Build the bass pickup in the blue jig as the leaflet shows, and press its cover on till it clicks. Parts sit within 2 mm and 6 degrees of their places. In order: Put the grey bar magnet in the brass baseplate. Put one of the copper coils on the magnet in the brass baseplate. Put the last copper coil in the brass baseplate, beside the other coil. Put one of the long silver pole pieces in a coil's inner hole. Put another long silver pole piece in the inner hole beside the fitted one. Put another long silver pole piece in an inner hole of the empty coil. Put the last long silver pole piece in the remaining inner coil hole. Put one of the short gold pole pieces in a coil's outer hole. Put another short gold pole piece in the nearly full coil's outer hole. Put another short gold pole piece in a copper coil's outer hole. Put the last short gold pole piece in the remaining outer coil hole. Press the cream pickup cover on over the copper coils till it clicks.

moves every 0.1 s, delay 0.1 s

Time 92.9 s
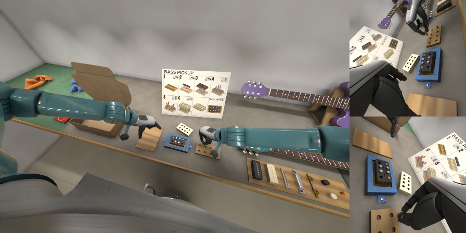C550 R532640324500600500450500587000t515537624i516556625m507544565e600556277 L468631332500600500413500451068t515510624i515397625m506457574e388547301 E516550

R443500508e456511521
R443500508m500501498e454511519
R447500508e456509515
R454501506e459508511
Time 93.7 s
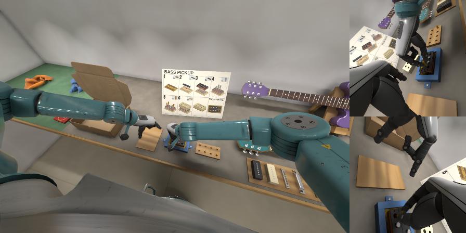C550 R497642329500600500450500587000t515537624i516556625m507545562e572563286 L469631333500600500413500451068t515510624i515397625m506457574e388547301 E516550

hold
hold
R501501500
hold
R501502500
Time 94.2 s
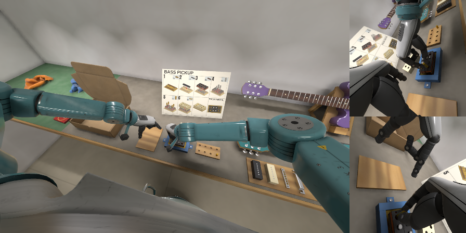C550 R496643329500600500450500587000t515537624i516556625m507545562e572564286 L468631332500600500413500451068t515510624i515397625m506457574e388547301 E516550

R501502500
R501503499
R500503500
R500503500
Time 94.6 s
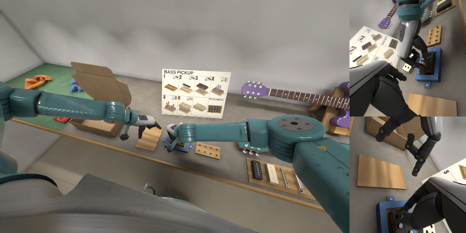C550 R497643329500600500450500587000t515537624i516556625m507545562e572564286 L468631332500600500413500451068t515510624i515397625m506457574e388547301 E516550

R500503500
hold
hold
hold
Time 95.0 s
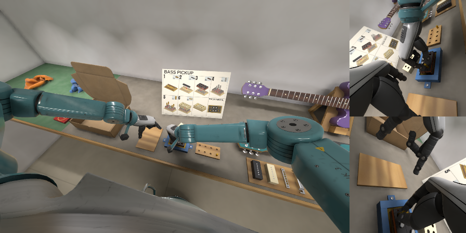C550 R497644329500600500450500587000t515537624i516556625m507545562e571565286 L468631332500600500413500451068t515510624i515397625m506457574e388547301 E516550

R499502499
R499503499
R500503499
R500502500t502510497i502490497
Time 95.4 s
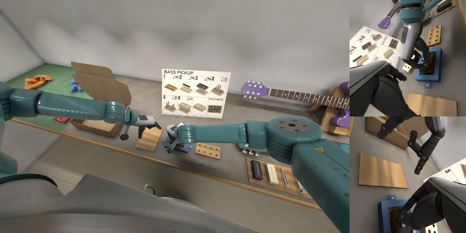C550 R497645329500600500450500587000t515537624i516556625m507545562e571566285 L468631332500600500413500451068t515510624i515397625m506457574e388547301 E516550

Rt501503499i501497499
Rt500499500i500501500
R500500500t500499500
Rt500498500i500501500
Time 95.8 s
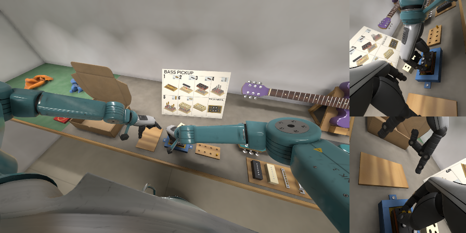C550 R497646329500600500450500587000t515536624i516558626m507545562e571566285 L468631332500600500413500451068t515510624i515397625m506457574e388547301 E516550

Rt500498500i500502500
Rt500496500i499504500
Rt500497500m500500501
Rm500499505
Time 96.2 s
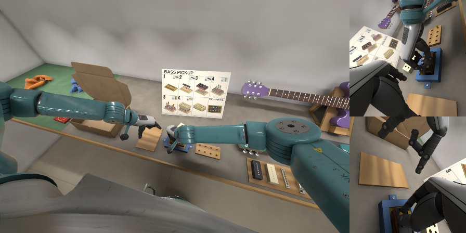C550 R497646329500600500450500587005t515533624i516561626m507545562e571566285 L468631332500600500413500451068t515510624i515397625m506457574e388547301 E516550

Rm500497506
R501499500m500499507
R503493499m500500504
R508488498t500498500i500501500m500500503
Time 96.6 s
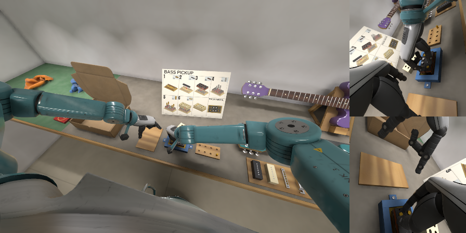C550 R497645329500600500450500587006t515532624i515562626m507543569e572565285 L469631332500600500413500451068t515510624i515397625m506457574e388547301 E516550

R525491493t500496500i500503500m500500502e526490497
R542497488m500500502e540491491
R552500485m500500502e547493485
R554501484m499500502e548493481
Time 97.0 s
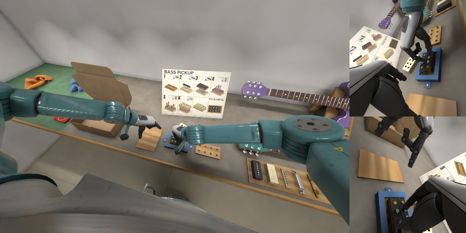C550 R507642326500600500450500587010t515529624i515564626m507543572e582562284 L469631333500600500413500451068t515510624i515397625m506457574e388547301 E516550

R554501484m499501502e546492478
R554501484e544491475
R554501484e541490473
R554503484e538490471
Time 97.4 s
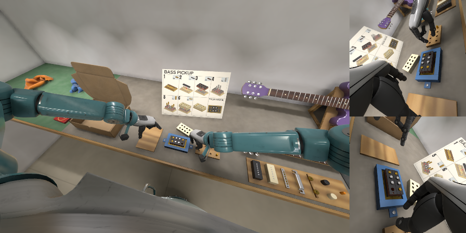C550 R532643319500600500450500587012t515528624i515565626m506544574e606558271 L469631333500600500413500451068t515510624i515397625m506457574e388547301 E516550

R552505484e534492469
R549507486e528492471
R536510489e518497479
R522511494e509502487
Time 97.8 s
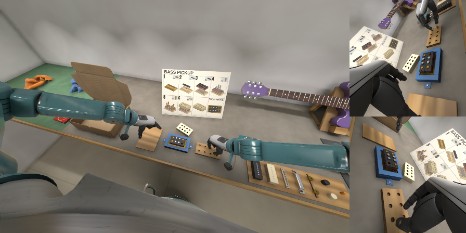C550 R553645313500600500450500587012t515528624i515565626m506544574e618555260 L468631333500600501413500451068t515510624i515397625m506457574e388547301 E516550

R509508497e503503495
Re499502500
hold
hold
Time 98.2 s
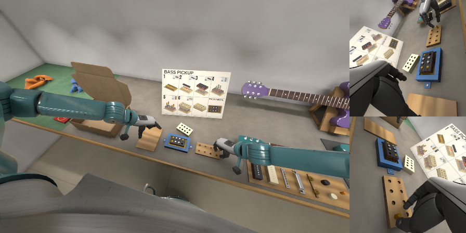C550 R557647311500600500450500587012t515528624i515565626m506544574e618556258 L469631333500600500413500451068t515510624i515397625m506457574e388547301 E516550

R500505500
R500508500t500503500i500495499
R500509500t500505500i500493500
R500508500t500505500
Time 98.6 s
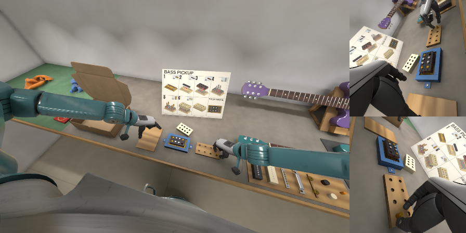C550 R557650311500600500450500587007t515530624i515562626m506544574e618558258 L468631333500600500413500451068t515510624i515397625m506457574e388547301 E516550

R500505500t500505500i500494500
Rt500504500i501493500
Rt500504500i501493500
Rt500501500i500496499
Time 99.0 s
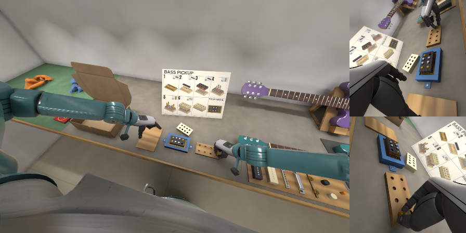C550 R557651311500600500450500587001t515534625i516556627m506544575e618559258 L469631333500600500413500451068t515510624i515397625m506457574e388547301 E516550

Rt501506498i501492497m500500499
Rt502512496i502490496m501500497
Rt502516495i502489495
R500499499i502489495m500500497
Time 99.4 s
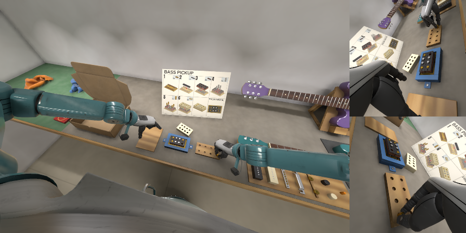C550 R557651311500600500450500587000t515534625i517552626m507544572e618559258 L469631332500600500413500451068t515510624i515397625m506457574e388547301 E516550

R500493499i502490495m500500497
R499485500t502515495m500500497
R491476503t502515495i502489495m500500497
R480471507e495482514
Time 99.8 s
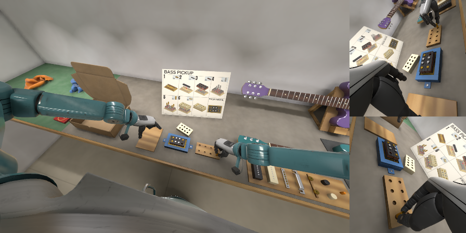C550 R555646312500600500450500587000t515536624i517555626m506544568e618556259 L468631333500600500413500451068t515510624i515397625m506457574e388547301 E516550

R466479511t502512496i502486495m500500497e483491524
R455492514e474503529
R450499516m500500497e467511531
R449500515e463511530
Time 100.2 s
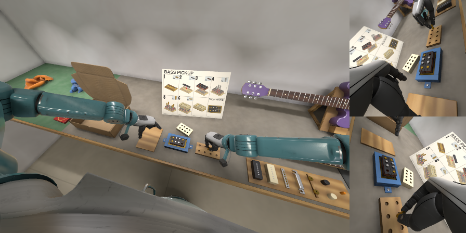C550 R538640317500600500450500587000t515536624i516555626m506544565e608555270 L469631333500600500413500451068t515510624i515397625m506457574e388547301 E516550

R450500515m500501498e461510527
R451500516e460509524
R455500514e462508520
R461500512e466507516
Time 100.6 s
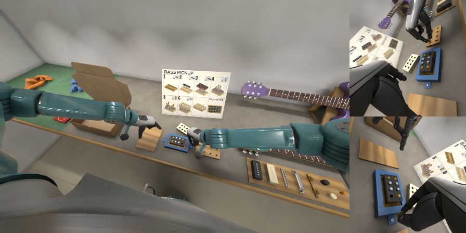C550 R520641323500600499450501587000t515536624i516555626m506545564e596558278 L469631333500600500413500451068t515510624i515397625m506457574e388547301 E516550

R474504508e476507509
R486508504e485508504
R495506502
hold
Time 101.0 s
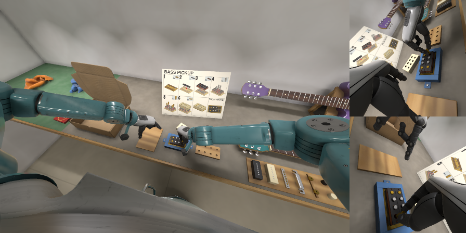C550 R510642326500600500450500587000t515536624i516555626m506545564e584561283 L469631333500600500413500451068t515510624i515397625m506457574e388547301 E516550

R500500500
hold
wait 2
R500501499
R500502499
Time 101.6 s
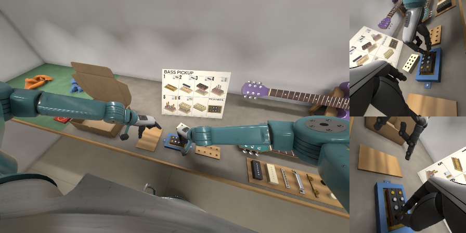C550 R510643326500600500450500587000t515536624i516555626m506545564e585561283 L468631333500600500413500451068t515510624i515397625m506457574e388547301 E516550

R500503500
hold
R500503500
R500503500
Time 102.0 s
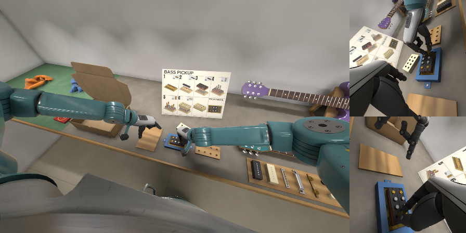C550 R510644326500600500450500587000t515536624i516555626m506545564e584562283 L468631333500600500413500451068t515510624i515397625m506457574e388547301 E516550

R500503500
R500502500
hold
hold
